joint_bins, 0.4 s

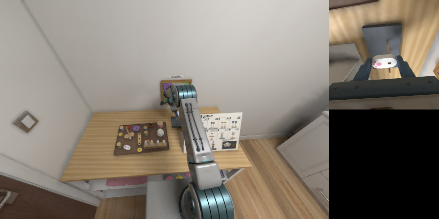R joints -5 62 2 68 -25 55 -68, 698 -5 889, -1 -32 -95, 100 -1 -1, 56. Torso joints 601. Base. Camera 5 145 1616, 71 -5 -70, -7 -100 0

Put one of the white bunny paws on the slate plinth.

127 143 126 124 126 118 133 108 128 128 128 128
